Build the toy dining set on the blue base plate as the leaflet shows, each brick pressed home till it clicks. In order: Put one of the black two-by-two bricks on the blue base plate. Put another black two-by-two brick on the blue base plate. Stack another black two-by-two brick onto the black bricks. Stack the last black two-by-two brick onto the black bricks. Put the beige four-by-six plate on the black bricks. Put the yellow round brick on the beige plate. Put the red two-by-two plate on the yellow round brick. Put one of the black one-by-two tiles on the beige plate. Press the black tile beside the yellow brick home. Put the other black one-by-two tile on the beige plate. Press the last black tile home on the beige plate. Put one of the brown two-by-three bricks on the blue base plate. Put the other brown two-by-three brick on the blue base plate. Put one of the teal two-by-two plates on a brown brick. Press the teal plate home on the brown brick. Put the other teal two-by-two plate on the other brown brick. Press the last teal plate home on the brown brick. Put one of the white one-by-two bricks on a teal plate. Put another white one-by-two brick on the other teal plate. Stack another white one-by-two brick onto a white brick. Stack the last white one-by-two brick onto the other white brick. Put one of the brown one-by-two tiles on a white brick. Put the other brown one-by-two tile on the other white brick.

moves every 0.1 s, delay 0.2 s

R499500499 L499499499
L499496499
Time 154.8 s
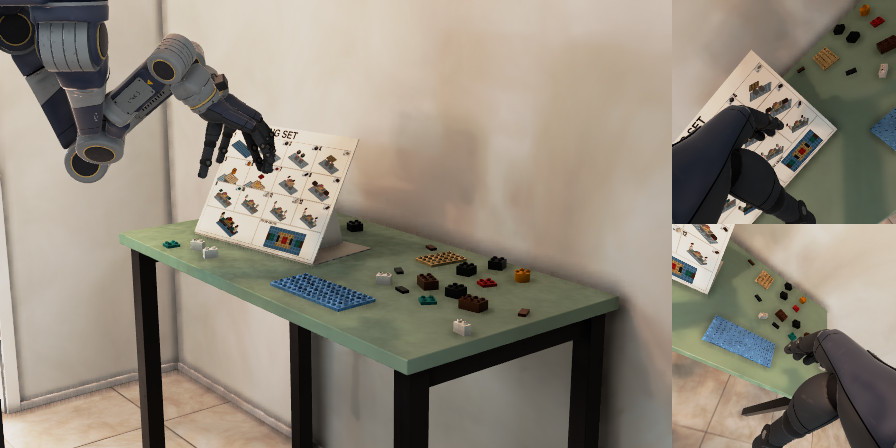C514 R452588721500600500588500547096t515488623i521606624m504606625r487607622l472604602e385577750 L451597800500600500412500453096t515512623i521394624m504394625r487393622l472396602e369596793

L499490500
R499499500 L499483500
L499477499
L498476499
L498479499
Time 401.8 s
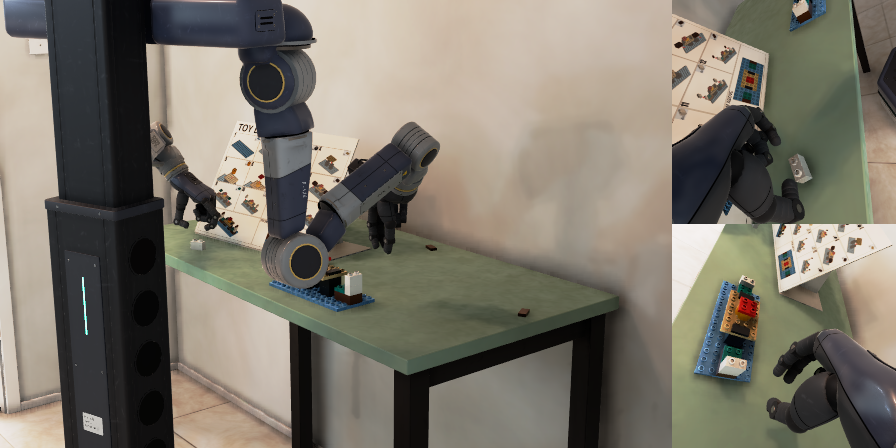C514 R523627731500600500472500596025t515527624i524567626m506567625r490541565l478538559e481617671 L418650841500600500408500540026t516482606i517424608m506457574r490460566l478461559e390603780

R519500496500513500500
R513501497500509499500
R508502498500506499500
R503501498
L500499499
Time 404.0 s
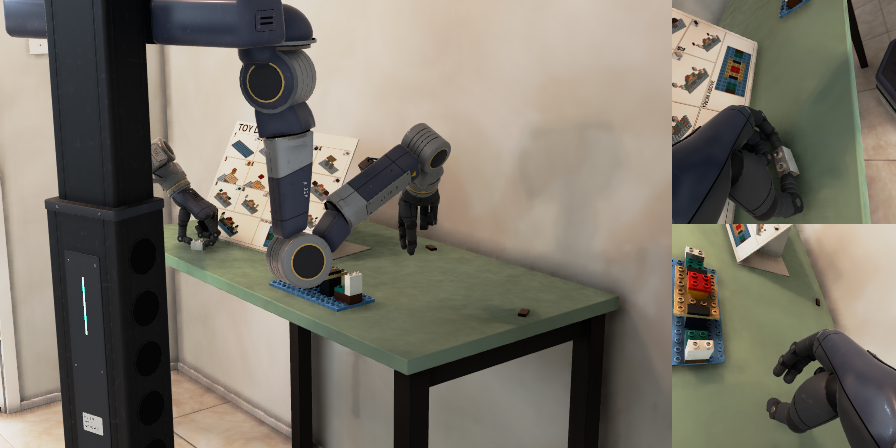C514 R534627729500600500498500600025t515527624i524567626m506567625r490540566l478539560e483617671 L419658841500600500409500540017t517476606i517431608m506457574r490460567l478461559e390603780

Lt500493498i501507497m500500497r500500497l501500497
Lt500491497i501508496m500500497r500500497
Lt501490497i502510497m500500497r500500497l501500497
Lm500500497r500500497
Lm500500497r500500497l500500498
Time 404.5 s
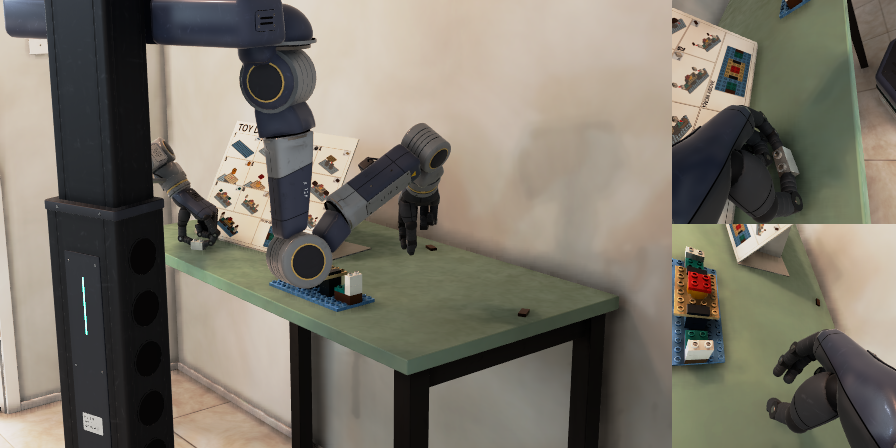C514 R534627729500600500498500600025t515527624i524567626m506567625r490540566l478539560e483617671 L419658841500600500409500540015t517475606i517433607m506457571r490460563l479461557e390603780

Li501510496m500500497r500500497l500500498
L500498499
L500491498m500500497r500499497l500499498
L502483496500498500500
L511478486500493500500m500500497l500499498
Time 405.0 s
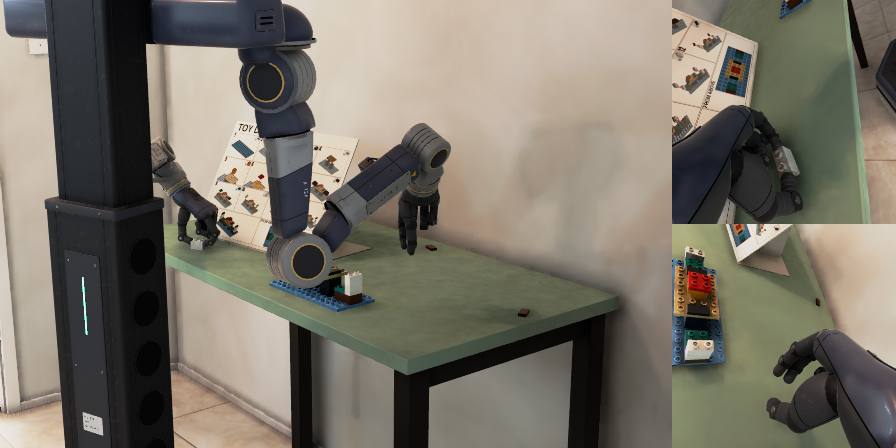C514 R534627729500600500498500600025t515527624i524567626m506567625r490540566l478539560e483617671 L419657841500600500409500540015t517475607i517433608m506457567r490460559l479461554e390603780

L521477474500488500500m500499498r499499498
L528481466500485500500
L531486462500483500500
L532489462500482500500m500499499r500498499l500499499
L532492462500481500500
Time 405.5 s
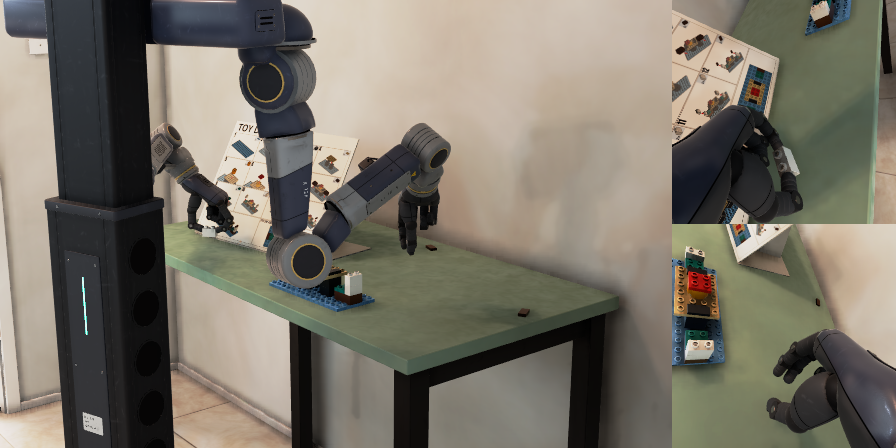C514 R534627729500600500498500600025t515527624i524567626m506567625r490540566l478539560e483617671 L429647828500600501402499522016t517475607i517433608m506456564r490458556l478459551e393611767

L532494462500481499500
L532495461500482499500
L532496461499482500500
L532496462499482500500
L532497462500482499500
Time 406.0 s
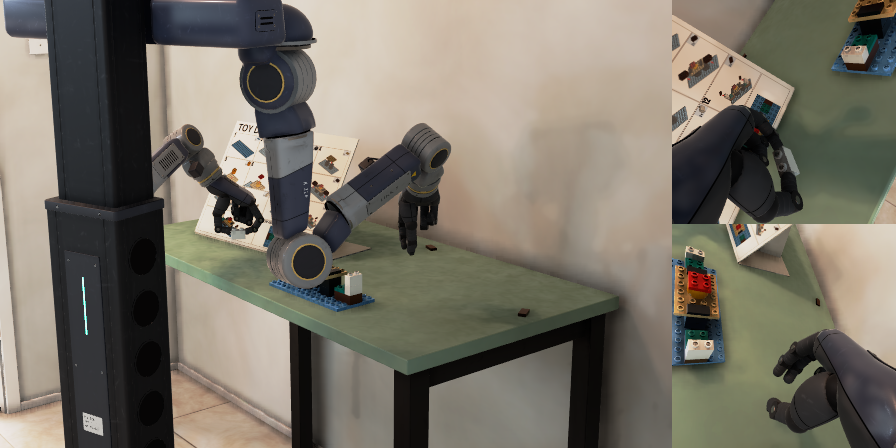C514 R534627729500600500498500600025t515527624i524567626m506567625r490540566l478539560e483617671 L447643807499600501401499486016t517475607i517433608m506455563r490457556l478458550e391617743

L532499462500481499500
L532500462500481499500
L531500463500482500500
L528501466500484500500
L523502472500486499500
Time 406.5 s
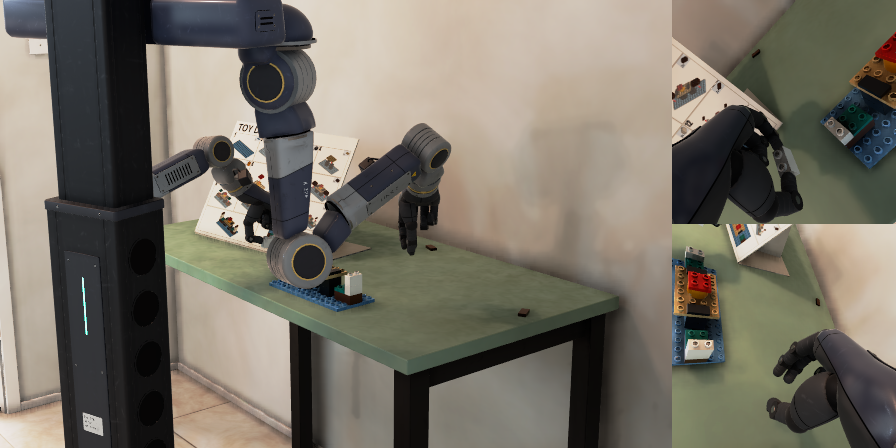C514 R534627729500600500498500600025t515527624i524567626m506567625r490540566l478539560e483617671 L465642786499600500412500453016t517475607i517433608m506455563r490457556l478458550e384618732

L515505481500490499500
L508506490500495500500
L503504496500498500500
hold
hold
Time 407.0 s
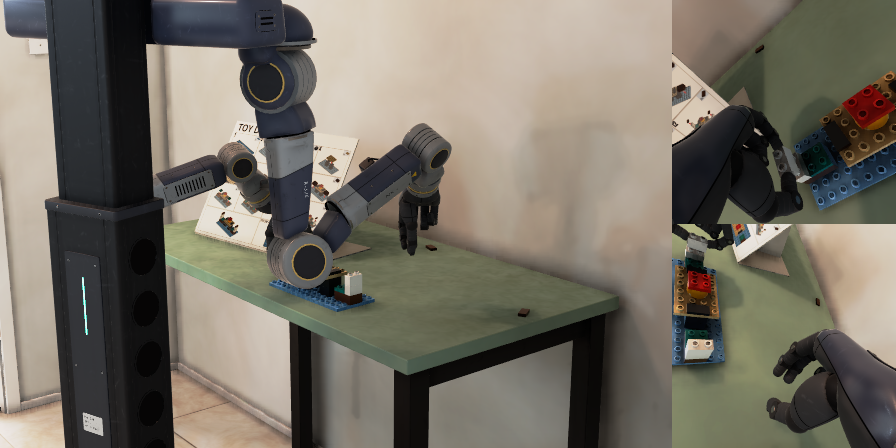C514 R534628729500600500498500600025t515527624i524567626m506567625r490540566l478539560e483617671 L474644774499600501422500437016t517475607i517433608m506455563r490457556l478458550e383618734

hold
L498500500499501500500
L498501500498502500500
L498502500
L499503500
L499504500
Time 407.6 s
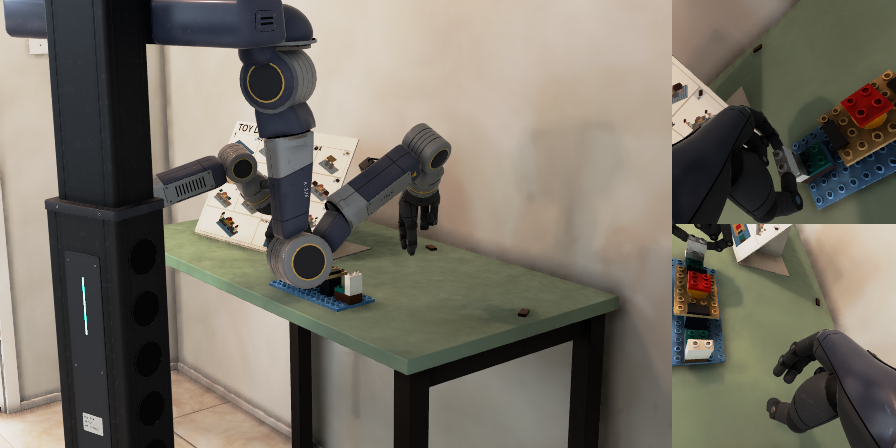C514 R534627729500600500498500600025t515527624i524567626m506567625r490540566l478539560e483617671 L474645774499600499421499438016t517475607i517433608m506455563r490457556l478458550e383618734

L499505499
L499506499
L499507499
hold
hold
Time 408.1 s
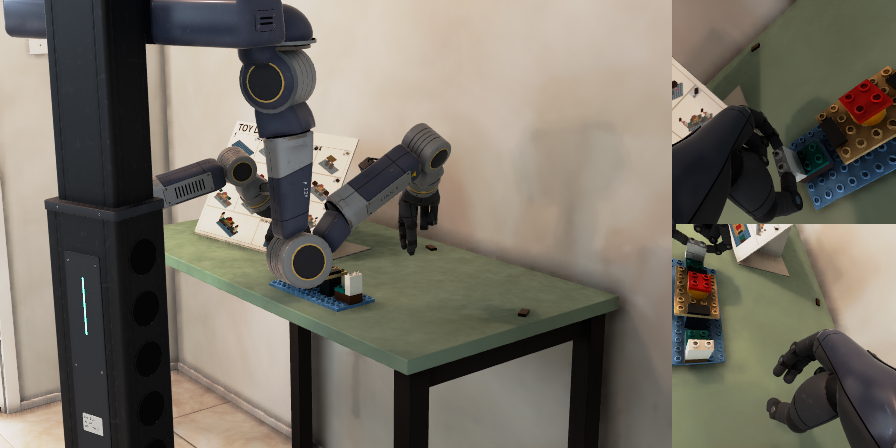C514 R534627729500600500498500600025t515527624i524567626m506567625r490540566l478539560e483617671 L474647774500600499421499439016t517475607i517433608m506455563r490457556l478458550e383618734

L499502500
L499500500
hold
L499500499
hold
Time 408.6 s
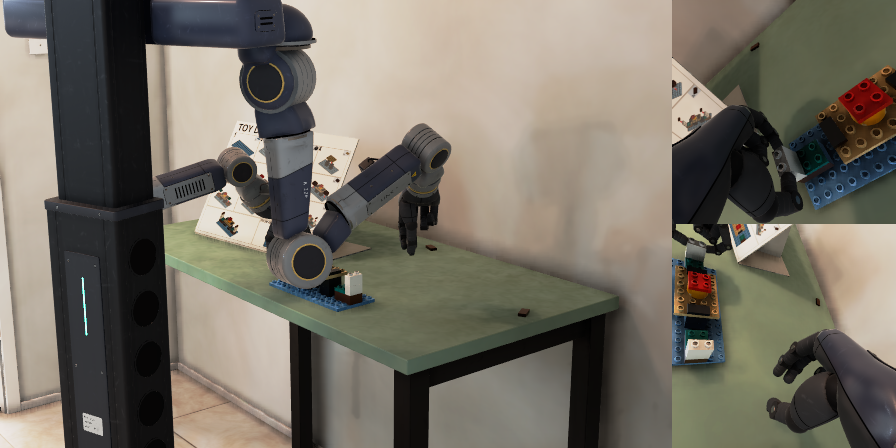C514 R534628729500600500498500600025t515527624i524567626m506567625r490540566l478539560e483617671 L474647774500600499421499439016t517475607i517433608m506455563r490457556l478458550e383618734

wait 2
Rt500496501i500506501m500496498
Rt500484502i498518502m499484486
Rt500471501i497530500m499479470
Rt500468498i494530497m500483459
Rt500476497i494521496m501493466
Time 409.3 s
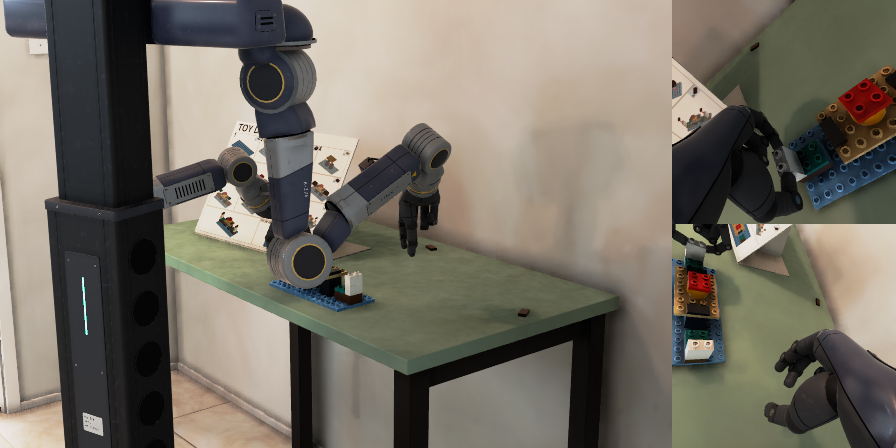C514 R534627729500600500498500600035t515517626i523579628m506555616r490540566l478539560e483617671 L474647774499600499421499439016t517475607i517433608m506455563r490457556l478458550e383618734

Ri495510497m501498483
Ri497503499m500499494
Rm500500497
hold
R500499500t500508501i500496501 Lt500493497i502508497
R505498499500502500500t500515501i500488502 Lt500498499i501503499
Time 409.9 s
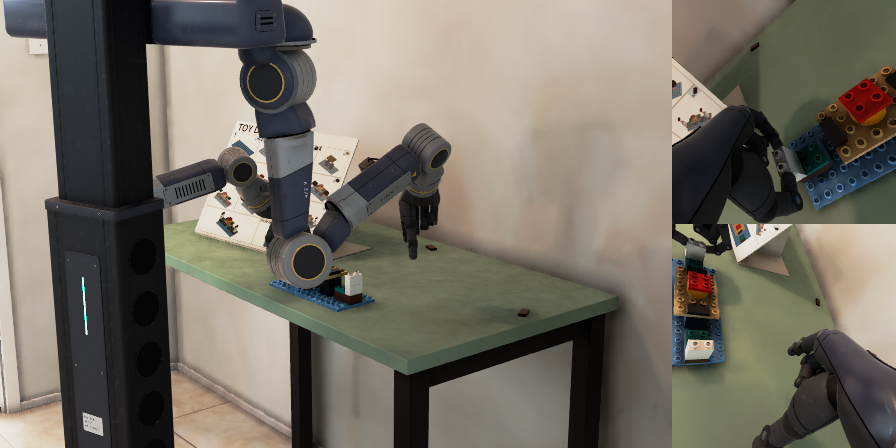C514 R534627729500600500498500600072t515488623i515606623m506543576r490540566l478539560e483617671 L474647774499600499421499439016t517475607i517433608m506455563r490457556l478458550e383618734

R510497498500503501500t500515499i500489501 Lt500501500i500499500
R517497497501504502500t500512494i500486495 Lt499503500i499498500
R523498495501505502500t500511487i500488490 L499500500t499504501i499497500
R527500494500506502500t501510484i501487483 Lt499505501i499496500
R530501494500507503500t501509488i501490487 L499498500t500504500i500494500m500501505r500502504l501502502
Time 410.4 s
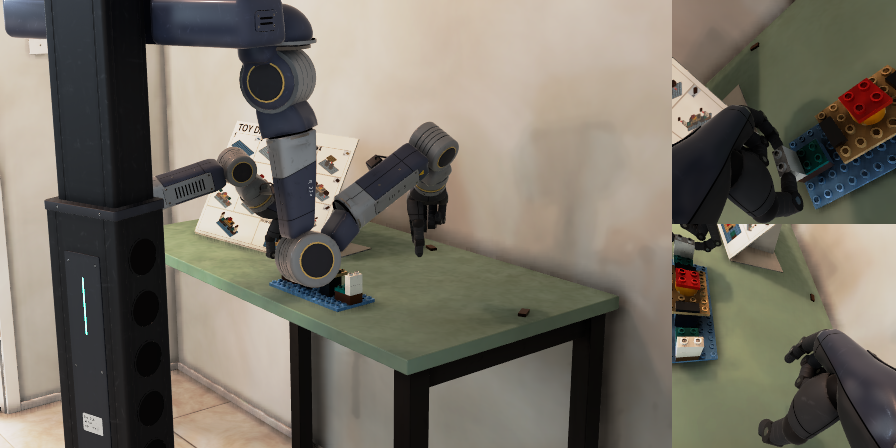C514 R539627728498600500502500600047t515505622i515591624m506543574r490540566l478539560e487616669 L474647774499600499421499439018t517476607i517431608m506455563r490457556l478458550e383618734

R533503494500508503500t499506497i500495498m500500499r500500499l500500499 L499491500t500502499i500496500m500501506l501502505
R535505494500508503500t500501498i500499498m500501500r500499500l501500500e523491492 L498483500m500500506r500502507l500501504
R535507494501508503500t500501499i500499498r500499500e521491493 L491475504500502500500m500500506r500500504l500501506
R534509493501508502500m500500501e518492496 L482469509500503500500m500500505r500500502
R533512493501508502500 L471472516500504500500m500501504r500500502l501501504
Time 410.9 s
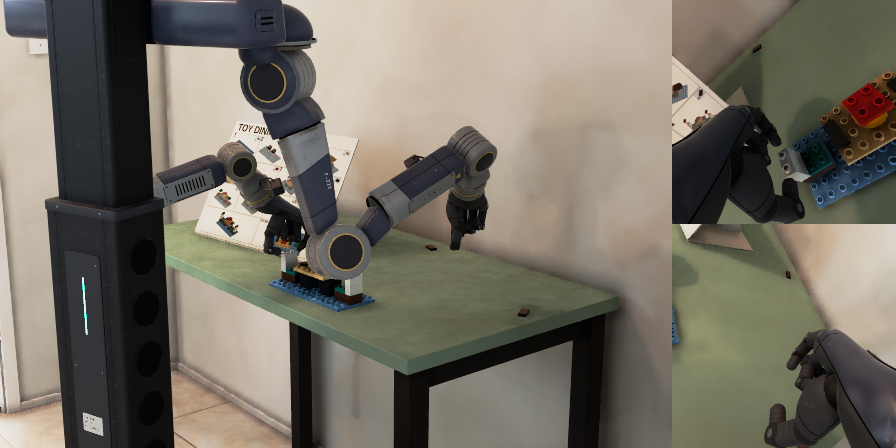C514 R556628725492600501515500599027t516518608i516576610m506543574r490540566l479539559e500612666 L474643774500600499421499439026t516481607i517425608m506456568r490459560l479460554e384618734

R531514494501508502500r500501500 L462478521500505500500r500500502
R530517494501507502500 L458484522500505500500r500500502
R528520495501506502500 L457488523500506500500r500500502
R525523495501506502500 L456491524500506500500
R521526496500505501500 L456492524500506500500r500501501
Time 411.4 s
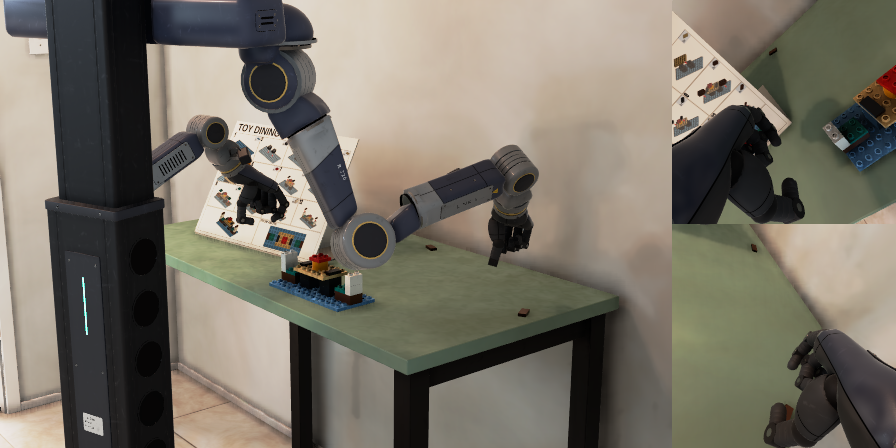C514 R575636721487599504530500595026t516518607i516576607m506544575r490540566l479539560e510608665 L458630784500600499416499445025t516481606i517425608m506457574r490459564l479461560e382617731

R515527497500504500500 L456495524500506500500
R511525497501503500500 L456496525501506500500
R506522498500502500500 L455498524501506501500
R503519499 L456499523500506501500
R501514500 L461501521500505500500
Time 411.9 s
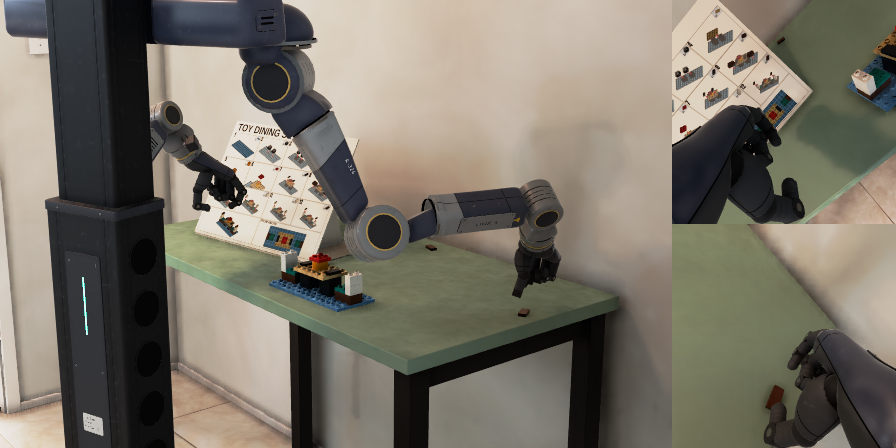C514 R586651719484598507538500593026t516518607i516576607m506544575r490540566l479539560e515605666 L434626798500600500411500455025t516481606i517425608m506457574r490460566l479461560e386617730

R500509500 L468502518500504500500
R499505499 L477503512500503500500
L486503507500502500500
L493502503
hold
